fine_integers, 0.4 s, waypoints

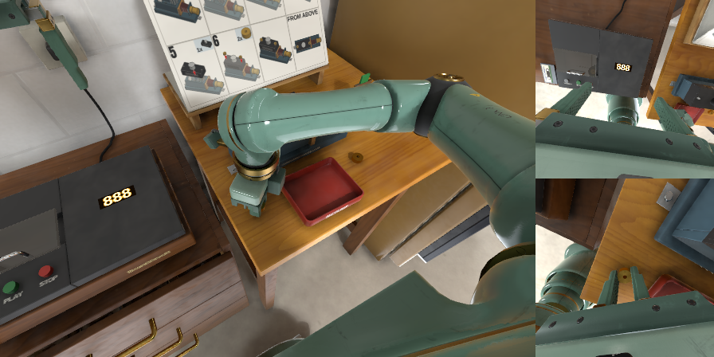R 407 -127 25, 0 1 -100, 69 -72 -1, 22. L 557 114 265, 0 0 -100, 0 -100 0, 110. Base. Camera 180 -33 453, 52 -26 -81, -45 -89 0
40729,-12710,2536,-29080,-11684,-20,2232,55690,11404,26485,-31412,0,19,11000,0,0,0

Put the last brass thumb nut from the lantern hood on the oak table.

40762,-12709,1531,-29090,-11635,-21,4661,55681,11412,26485,-31411,0,6,11000,1,5,1
